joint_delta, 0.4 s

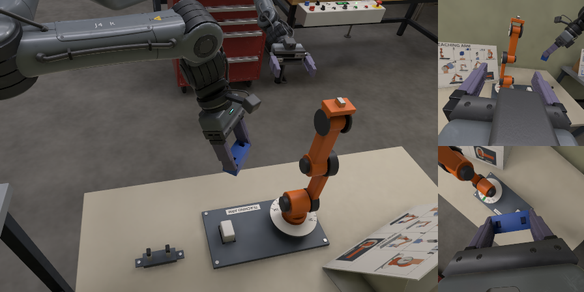R joints 80 46 -87 113 -73 -29 -39, 519 -178 1069, 43 8 -90, 19 -98 0, 68. L joints -5 62 -35 116 9 16 45, 467 181 1085, 68 -73 0, -73 -68 0, 94. Torso joints 543. Base. Camera 748 -575 1558, -40 57 -72, 79 61 5

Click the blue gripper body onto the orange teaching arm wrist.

R652476456458522674372490 L501495497493499504496500 T505 B500500500
